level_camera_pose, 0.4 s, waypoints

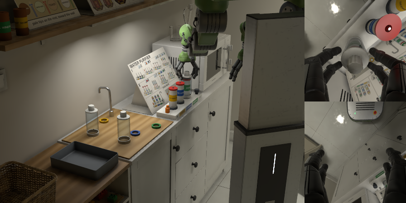R 475 717 2097, 0 100 0, -96 0 -27, 126, tips 18 -74 147, 18 74 147, -18 74 147, -18 -74 147. L 191 789 2320, 0 100 0, -96 0 -28, 58, tips 18 37 146, 18 -37 146, -18 -37 146, -18 36 146. Base. Camera 1749, 0 38 93, 100 1 0
R619679774500600500404500473126t500500500i500500500m500500500r500500500 L548697830500600500404500472058t500500500i500500500m500500500r500500500 B500500500

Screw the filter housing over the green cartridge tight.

L548697830500600500434500425047t500495500i500506500m500505500r500494500
